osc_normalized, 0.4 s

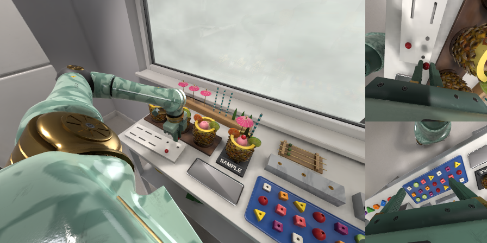R 375 -165 251, 0 1 -100, 0 100 1, 110. L 351 412 84, 6 1 -100, 93 35 6, 17. Base. Head 52 42. Camera 108 65 569, 46 58 -68, 78 -62 0

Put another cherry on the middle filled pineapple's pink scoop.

[0.000, 0.000, 0.000, 0.000, 0.000, 0.000, -1.00, 0.247, 0.315, 0.411, 0.010, 0.008, -0.064, 0.73, 0.000, 0.000, 0.000, 0.000, 0.000]
